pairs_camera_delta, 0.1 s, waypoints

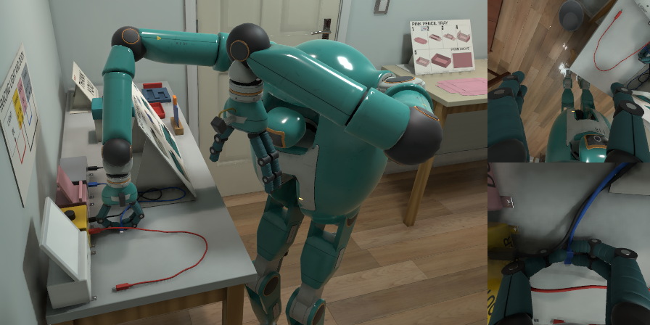R -335 179 1168, -9 87 48, 91 -13 41, 4, tips 0 -11 128, 12 11 130, -12 11 130. L -2 12 816, -4 86 50, -75 -36 55, 126, tips 0 75 145, 12 -74 147, -12 -74 147. Base. Camera 757, 4 -86 -51

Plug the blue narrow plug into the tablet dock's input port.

R: position x=+3 y=+2 z=-6 rotation rx=-0.2 ry=+5.1 rz=+3.0 grip=-4 thumb thumb_x=+0 thumb_y=+12 thumb_z=-7 index index_x=+0 index_y=-10 index_z=-5 middle middle_x=+0 middle_y=-11 middle_z=-6 | L: position x=+0 y=+0 z=+0 rotation rx=-0.1 ry=-0.1 rz=+0.1 | base forward=+0 left=+0 turn_left=+0.0
